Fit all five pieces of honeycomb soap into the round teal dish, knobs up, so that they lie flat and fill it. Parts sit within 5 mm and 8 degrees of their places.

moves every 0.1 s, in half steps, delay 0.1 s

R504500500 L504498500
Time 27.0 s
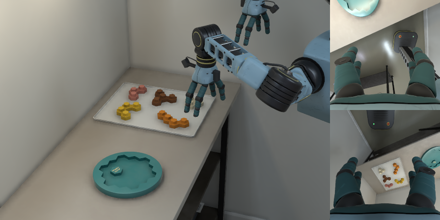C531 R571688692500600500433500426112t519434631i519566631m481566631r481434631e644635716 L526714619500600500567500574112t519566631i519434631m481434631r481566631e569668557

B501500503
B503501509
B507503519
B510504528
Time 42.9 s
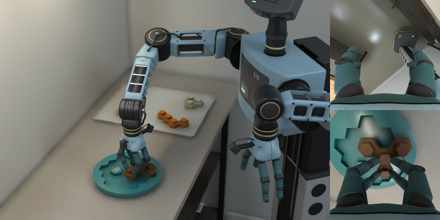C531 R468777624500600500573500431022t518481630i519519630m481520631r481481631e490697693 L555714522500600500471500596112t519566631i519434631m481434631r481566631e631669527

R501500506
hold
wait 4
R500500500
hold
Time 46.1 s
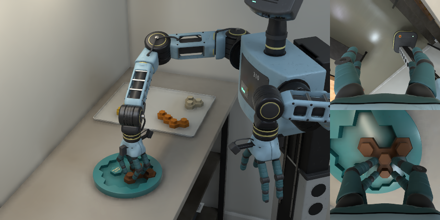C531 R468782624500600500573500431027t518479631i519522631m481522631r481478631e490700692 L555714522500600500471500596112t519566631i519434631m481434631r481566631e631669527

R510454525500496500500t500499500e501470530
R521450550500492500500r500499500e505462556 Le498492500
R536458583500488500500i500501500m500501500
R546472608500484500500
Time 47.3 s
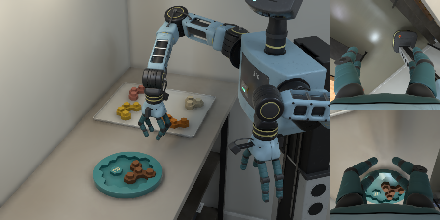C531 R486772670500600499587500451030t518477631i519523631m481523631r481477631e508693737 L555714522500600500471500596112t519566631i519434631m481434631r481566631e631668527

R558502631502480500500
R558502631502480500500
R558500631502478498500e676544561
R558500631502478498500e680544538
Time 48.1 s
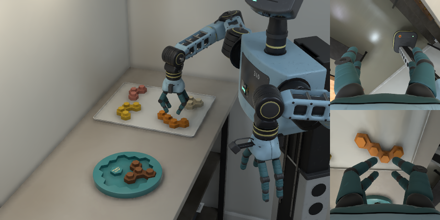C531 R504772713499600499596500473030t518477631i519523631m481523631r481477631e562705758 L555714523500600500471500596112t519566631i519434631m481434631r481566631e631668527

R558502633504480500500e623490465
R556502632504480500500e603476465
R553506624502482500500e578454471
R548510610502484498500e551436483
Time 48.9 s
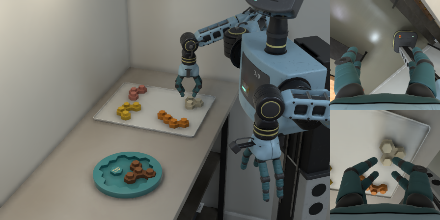C531 R519775749500600499600500492030t518477631i519523631m481523631r481477631e590694751 L555713523500600500471500596112t519566631i519434631m481434631r481566631e631668527

R505516514e488476505
R503512506e488482503
Le500502500
hold
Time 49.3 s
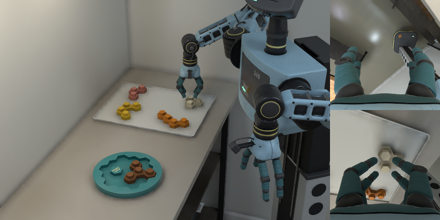C531 R520778752500600500600500493030t518477631i519523631m481523631r481477631e589690752 L555714523500600500471500596112t519566631i519434631m481434631r481566631e631668527

hold
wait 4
R500500498
R500500496
hold
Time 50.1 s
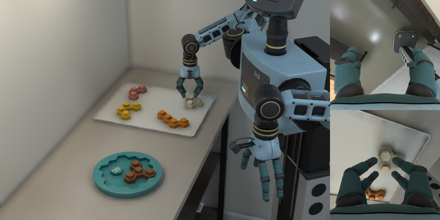C531 R520778752500600500600500493030t518477631i519523631m481523631r481477631e588688752 L555713523500600500471500596112t519566631i519434631m481434631r481566631e631669527

hold
hold
R502510498
R502520496500502500500e498512502
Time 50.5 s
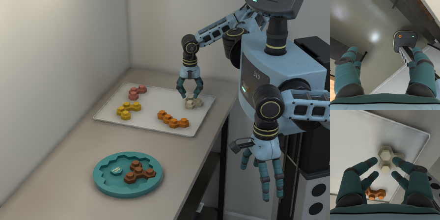C531 R520778751500600500600500493030t518477631i519523631m481523631r481477631e588688752 L555713523500600500471500596112t519566631i519434631m481434631r481566631e631669527

R504528496e492510505
R502530498e494514505
R502524498e492506505
R500520498
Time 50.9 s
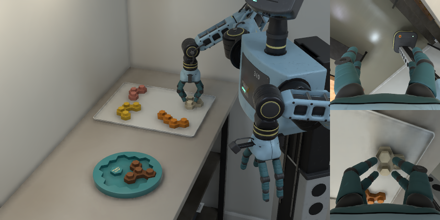C531 R520783751500600500600500492030t518477631i519523631m481523631r481477631e587690752 L555714523500600500471500596112t519566631i519434631m481434631r481566631e631669527

hold
hold
hold
hold
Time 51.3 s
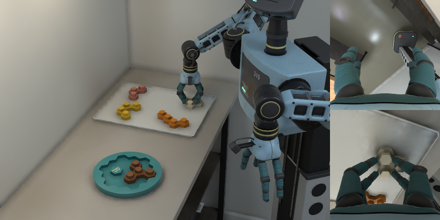C531 R520785751500600500600500492030t518477631i519523631m481523631r481477631e586690753 L555714523500600500471500596112t519566631i519434631m481434631r481566631e631669527

Rt500504500i500501500m500495500r500505500
hold
Rt500504500m500495500r500505500
Rt500504501m500501500r500500499
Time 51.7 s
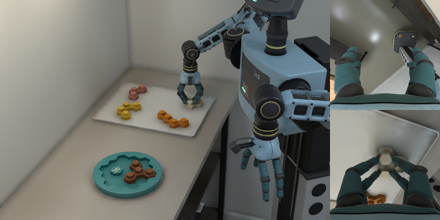C531 R520785751500600500600500492027t518480631i519523631m481521631r481479631e586690753 L555713523500600500471500596112t519566631i519434631m481434631r481566631e631669527

Rt500504501r500500499
Rt500505500
Rt500502499i500496500m500494499r500505499
R502502500500502500500t500504498i500490498m500487497r500510498
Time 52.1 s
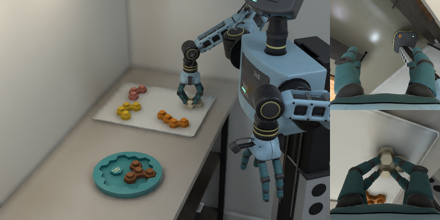C531 R520785751500600500600500492024t518484632i519524631m481522631r481479631e586690753 L555714522500600500471500596112t519566631i519434631m481434631r481566631e631669527

Rt500507497i500485496m500483495r500514496
Rt500507497i500487496m500485495
R500500500m500487495
R500498500
R500488502
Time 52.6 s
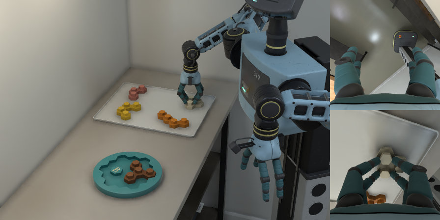C531 R521785751500600500600500492021t518484630i519522631m481519631r481480631e586690753 L555714523500600500471500596112t519566631i519434631m481434631r481566631e631669527

R500472500
R495454492
R486438479500502500500e511490493
R470436455500508500500e498496502
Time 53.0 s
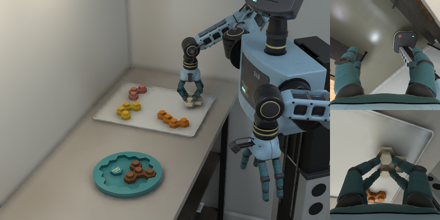C531 R520780750500600500600500491021t518484630i519521631m481519631r481480631e587689752 L555713523500600500471500596112t519566631i519434631m481434631r481566631e631669527

R451446426500514500500e467508515
R435464401500518500500e434516528
R426480390500520500500e409522534
R423492384500522500500e389526534
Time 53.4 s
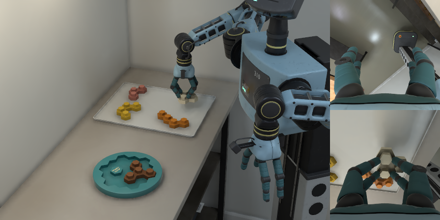C531 R512771738500600500599500484021t518484630i519521631m481519631r481480631e584690754 L555714523500600500471500596112t519566631i519434631m481434631r481566631e631668527

R423496382500522500500e372530528
R423498380498522500500
R425498380498522500500
R425500380498522500500
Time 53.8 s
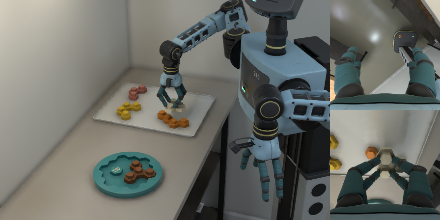C531 R499771718500600501596500471021t518484630i519521631m481519631r481480631e563694759 L555713523500600500471500596112t519566631i519434631m481434631r481566631e631669527

R425500380500522500500
R423498380500522502500
R423498382498522502500
R425498382498522502500
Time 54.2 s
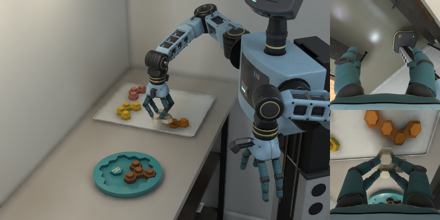C531 R486771698501600501591500460021t518484630i519521631m481519631r481480631e537698756 L555714523500600500471500596112t519566631i519434631m481434631r481566631e631669527

R425498382498522502500
R425498382498522502500e382508414
R425498382498522502500e391504405
R423498382498522502500
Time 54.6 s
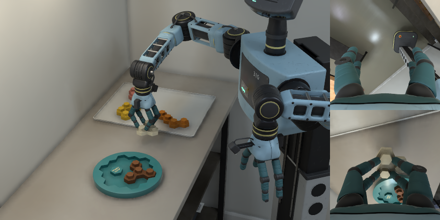C531 R474771678501600501586500448021t518484630i519521631m481519631r481480631e515700744 L555714522500600500471500596112t519566631i519434631m481434631r481566631e631669527

R425498382500522502500t500506498r500514495
R428500388500522502500
R435502397498520502500
R444506413498518502500
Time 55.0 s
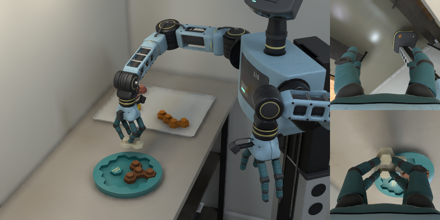C531 R461771659501600501578500438021t518484630i519521631m481519631r481481631e500701726 L555714522500600500471500596112t519566631i519434631m481434631r481566631e631669527

R454510430498514502500
R465512449498510502500
R475514468498506502500
R484514483498504502500
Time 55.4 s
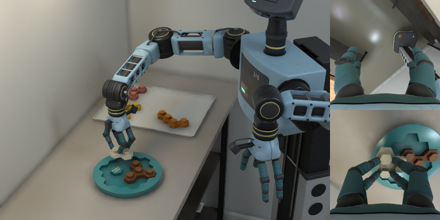C531 R454773647501600501573500432021t518484630i519521631m481519631r481481631e493703711 L555714522500600500471500596112t519566631i519434631m481434631r481566631e631669527

R493512493
hold
hold
hold
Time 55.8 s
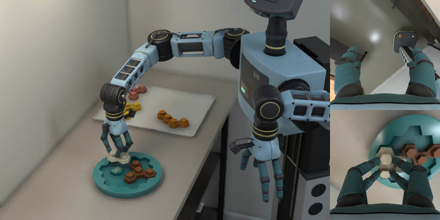C531 R452775645500600500572500431021t518484630i519521631m481519631r481481631e493704708 L555714522500600500471500596112t519566631i519434631m481434631r481566631e631669527

hold
hold
hold
R503498506
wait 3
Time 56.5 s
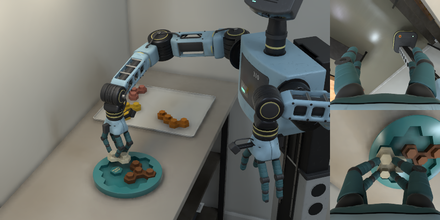C531 R452775645500600500572500431021t518484630i519521631m481519631r481481631e493704709 L555714522500600500471500596112t519566631i519434631m481434631r481566631e631669527

hold
R500502502
R500506502500496500500
R500510502500494500500
R502512504500492500500
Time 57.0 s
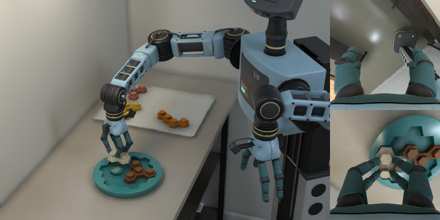C531 R452775645500600500573500432021t518484630i519521631m481519631r481481631e493705709 L555714522500600500471500596112t519566631i519434631m481434631r481566631e631669527

R502512504500492500500
R500512502500492500500
R500512502
R502512500
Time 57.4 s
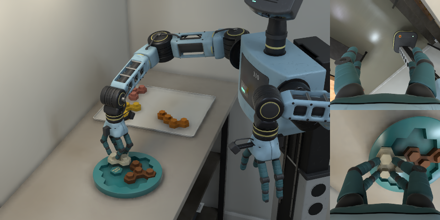C531 R452778646500600500576500435021t518484630i519521631m481519631r481481631e493705708 L555714522500600500471500596112t519566631i519434631m481434631r481566631e631669527

R502514502
R502514502
R502514502
R502512502
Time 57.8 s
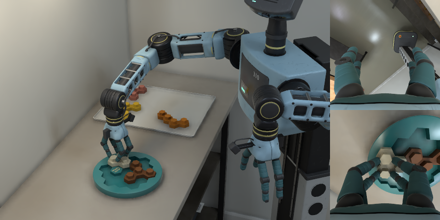C531 R452780645500600500577500436021t518484630i519521631m481519631r481481631e493707708 L555714522500600500471500596112t519566631i519434631m481434631r481566631e631669527

R502512502
R500510502
hold
hold
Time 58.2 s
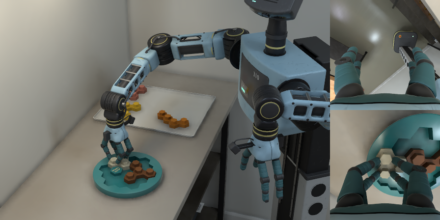C531 R452782645500600500577500436021t518484630i519521631m481519631r481481631e493708707 L555714522500600500471500596112t519566631i519434631m481434631r481566631e631669527

R502500502
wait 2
Rt500505499i500490497m500489497r500513496
Rt500502500i500496499m500496499r500505499
Rt500499500i500501500m500501500r500499500
Rt500498500i500503500m500503500r500497500
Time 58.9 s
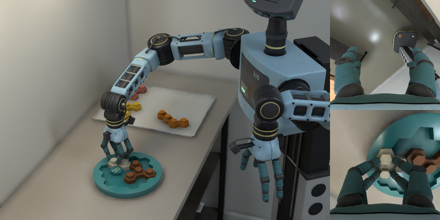C531 R452783645500600500577500436022t518483631i519522631m481520631r481480631e493708707 L555714522500600500471500596112t519566631i519434631m481434631r481566631e631669527

Rt500497500i500503500r500497500
hold
Rm500501500r500500499
Rm500501500r500501500
hold
Rt500500499
R502496502
R502482502
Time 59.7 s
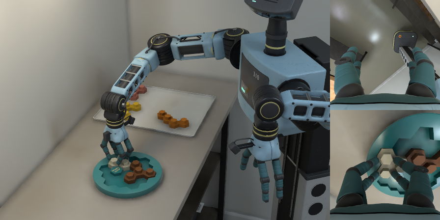C531 R452783645500600500577500436029t518480631i519525631m481523631r481478631e493708707 L555714522500600500471500596112t519566631i519434631m481434631r481566631e631669527

R502466504
R502454524500498500500t500498501i500499500
R500450550500496500500i500497500r500499500
R502458586500494500500t500498501i500498500
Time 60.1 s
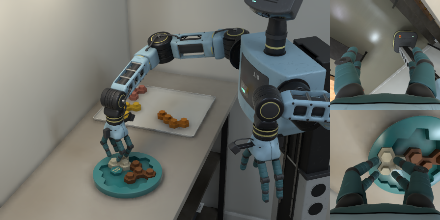C531 R452778646500600500577500436029t518480630i519525631m481523631r481478631e493706709 L555714522500600500471500596112t519566631i519434631m481434631r481566631e631669527

R502470616500494500500t500498500
R502482636500494500500
R503492642500492498500e550484590
R503496644500492498500
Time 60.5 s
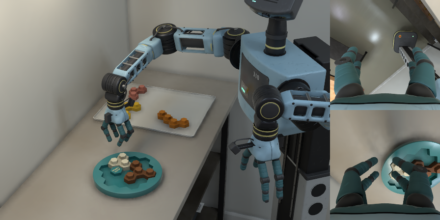C531 R452773663499600500579501438030t518477631i519523631m481523631r481477631e498703722 L555714522500600500471500596112t519566631i519434631m481434631r481566631e631669527

R503498644500492498500
R503498644500492500500
R503500644502492500500
R503500644502492500500
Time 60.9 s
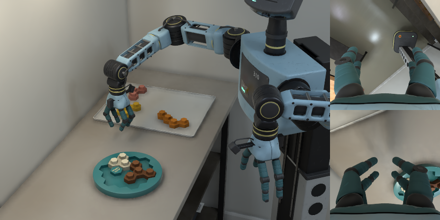C531 R452772687500600499582499442030t518477631i519523631m481523631r481477631e508701737 L555714522500600500471500596112t519566631i519434631m481434631r481566631e631669527

R503500644502492500500
R503500644502492500500
R503500644502492500500
R502502634500494500500
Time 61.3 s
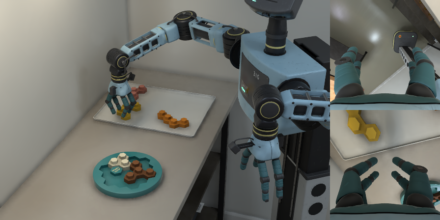C531 R452772711500600500584500446030t518477631i519523631m481523631r481477631e518700745 L555714522500600500471500596112t519566631i519434631m481434631r481566631e631669527

R503508622500494500500
R503514600
R501518578502496502500
R501522554
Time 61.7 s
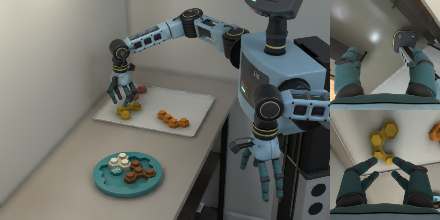C531 R452774732501600499586499449030t518477631i519523631m481523631r481477631e524700749 L555714523500600500471500596112t519566631i519434631m481434631r481566631e631669527

R503522534
R502518518
R503512508
hold
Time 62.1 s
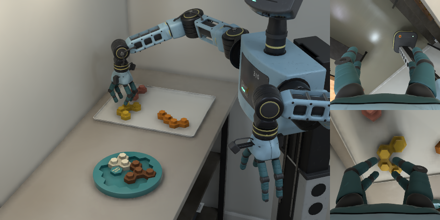C531 R452777739500600500587500450030t518477631i519523631m481523631r481477631e524700750 L555714523500600500471500596112t519566631i519434631m481434631r481566631e631669527

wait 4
R502498498
hold
hold
R502498498
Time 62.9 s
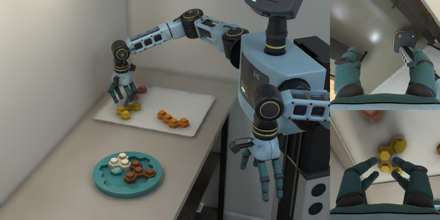C531 R452778739500600500587500450030t518477631i519523631m481523631r481477631e524700750 L555714523500600500471500596112t519566631i519434631m481434631r481566631e631669527

hold
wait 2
R502510500500498500500
R502520500
R502528500
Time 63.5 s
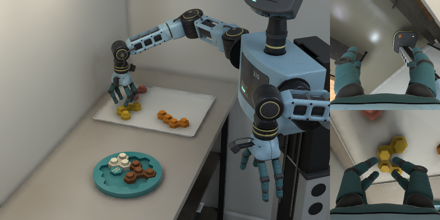C531 R452779739500600500587500451030t518477631i519523631m481523631r481477631e524700749 L555714523500600500471500596112t519566631i519434631m481434631r481566631e631669527

R502528500
R502524500
R502518500
R502510500
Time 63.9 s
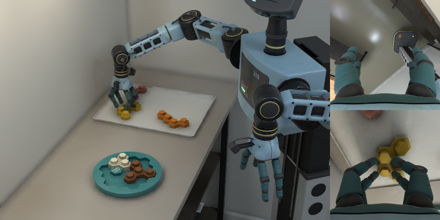C531 R451784739500600500587500451030t518477631i519523631m481523631r481477631e523702749 L555714523500600500471500596112t519566631i519434631m481434631r481566631e631669527

hold
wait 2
Rt500505500i500496500m500495500r500505500
hold
Rt500505500i500496500m500495500r500501500
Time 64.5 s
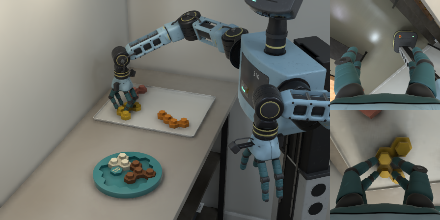C531 R451785739500600500587500451029t518478631i519523631m481522631r481478631e522702748 L555714523500600500471500596112t519566631i519434631m481434631r481566631e631669527

Rt501500500i500496500m500499500r500499500
Rt500502499i500497499m500495498r500505498
Rt500506498i500492498m500491497r500511497
Rt500509497i500488496m500487495r500516495
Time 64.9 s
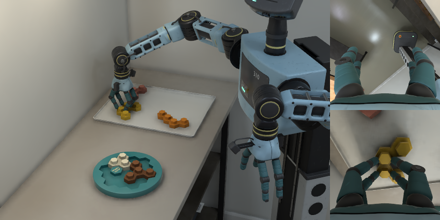C531 R451785739500600500587500451022t518481631i519519631m481519631r481479631e522702748 L555714523500600500471500596112t519566631i519434631m481434631r481566631e631669527

hold
Rt500506498i500491496m500489496r500512496
R502496500t500504498i500493497m500491497r500510497
R502486500t500504499i500493498
R502470500
R503452490500496500500
